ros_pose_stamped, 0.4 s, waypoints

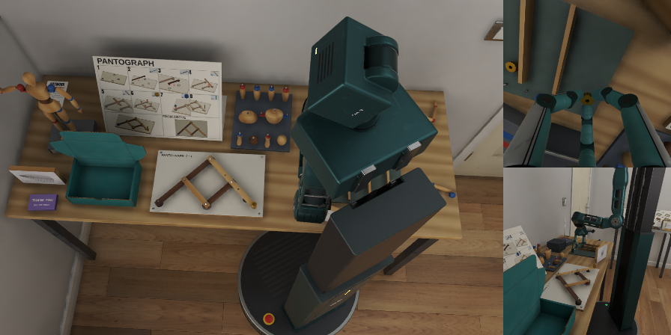R 215 -194 867, -5 -4 -100, 67 74 -6, 16, tips 0 -15 153, 15 8 152, -14 8 152. Base. Camera -245 355 2328, 36 -19 -92, -48 -88 0
pose: {position: {x: 0.2154, y: -0.1939, z: 0.8667}, orientation: {x: -0.358, y: -0.933, z: 0.029, w: 0.015}}
gripper: {position: 0.0158}
thumb: {thumb_x: 0.0000, thumb_y: -0.0154, thumb_z: 0.1526}
index: {index_x: 0.0146, index_y: 0.0084, index_z: 0.1520}
middle: {middle_x: -0.0141, middle_y: 0.0081, middle_z: 0.1522}
base: {forward: 0.0000, left: 0.0000, turn_left: 0.000}

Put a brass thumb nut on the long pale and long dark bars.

pose: {position: {x: 0.2847, y: -0.0802, z: 0.8868}, orientation: {x: -0.137, y: -0.986, z: 0.082, w: -0.051}}
gripper: {position: 0.0012}
thumb: {thumb_x: 0.0000, thumb_y: -0.0088, thumb_z: 0.1497}
index: {index_x: 0.0065, index_y: 0.0040, index_z: 0.1481}
middle: {middle_x: -0.0058, middle_y: 0.0036, middle_z: 0.1482}
